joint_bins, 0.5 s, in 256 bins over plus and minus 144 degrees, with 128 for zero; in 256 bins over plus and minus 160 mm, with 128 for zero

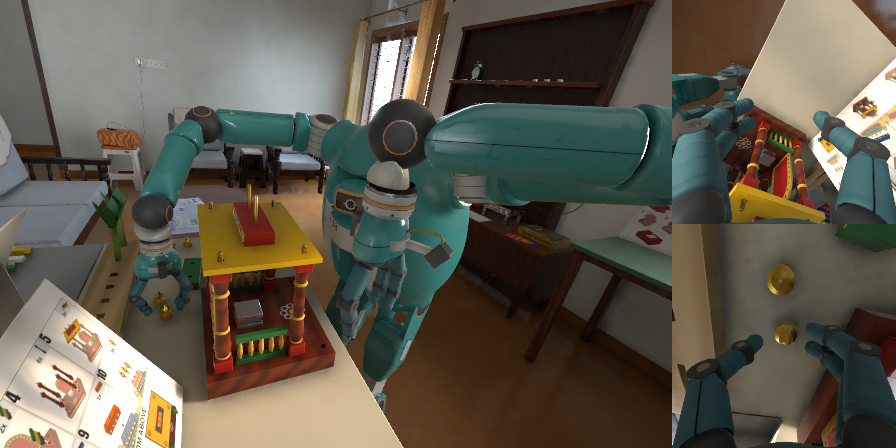R joints 93 53 -102 86 -84 60 57, 510 -212 39, 0 0 -100, -99 10 0, 46, tips 0 -32 145, 12 31 147, -12 31 147. L joints 106 86 -82 122 -73 85 68, 381 260 273, 0 0 -100, 98 17 0, 66, tips 0 42 145, 12 -41 147, -12 -41 147. Torso joints 470. Base. Camera 673 456 539, -67 -63 -38, -72 69 12

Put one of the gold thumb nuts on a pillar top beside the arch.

126 127 128 127 127 127 128 62 128 132 128 128 123 128 128 123 128 128 128 128 128 128 128 128 134 128 128 128 128 128 128 128 128 128 128 128 128 128
